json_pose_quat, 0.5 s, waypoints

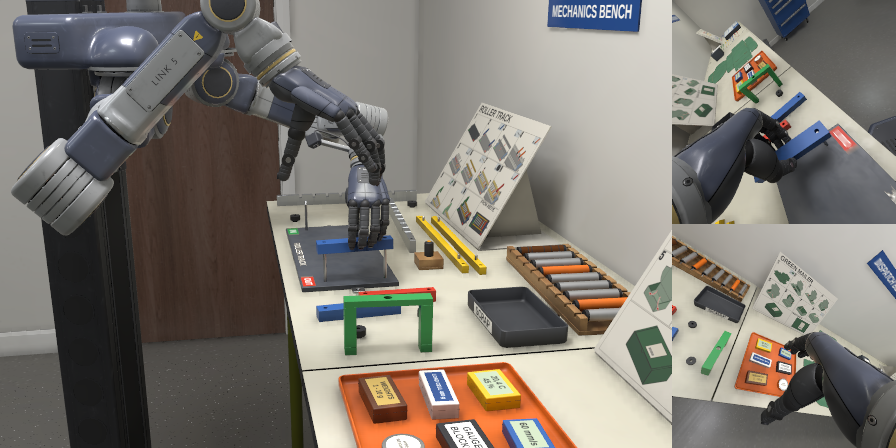R 419 -418 308, 0 0 -100, 100 0 0, 96, tips 15 -12 123, 21 106 124, 4 106 125, -13 107 122, -28 104 102. L 410 -8 91, -8 -1 -100, -17 99 0, 20, tips 16 -27 125, 22 -63 126, 5 -62 125, -13 -61 122, -28 -59 110. Base. Camera 546 -1353 511, -12 95 -28, 99 12 -2
{"right": {"position": [0.419, -0.418, 0.308], "rotation": [0.002, -0.707, -0.707, 0.000], "gripper": 0.096, "thumb": [0.015, -0.012, 0.123], "index": [0.021, 0.106, 0.124], "middle": [0.004, 0.106, 0.125], "ring": [-0.013, 0.107, 0.122], "little": [-0.028, 0.104, 0.102]}, "left": {"position": [0.410, -0.008, 0.091], "rotation": [0.041, 0.085, -0.996, 0.003], "gripper": 0.020, "thumb": [0.016, -0.027, 0.125], "index": [0.022, -0.063, 0.126], "middle": [0.005, -0.062, 0.125], "ring": [-0.013, -0.061, 0.122], "little": [-0.028, -0.059, 0.110]}, "base": [0.000, 0.000, 0.000]}

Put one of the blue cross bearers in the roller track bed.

{"right": {"position": [0.419, -0.419, 0.308], "rotation": [0.001, -0.707, -0.707, 0.000]}, "left": {"position": [0.411, -0.009, 0.084], "gripper": 0.006, "thumb": [0.018, -0.054, 0.115], "index": [0.020, -0.048, 0.121], "middle": [0.004, -0.056, 0.122], "ring": [-0.012, -0.055, 0.120], "little": [-0.028, -0.060, 0.110]}}
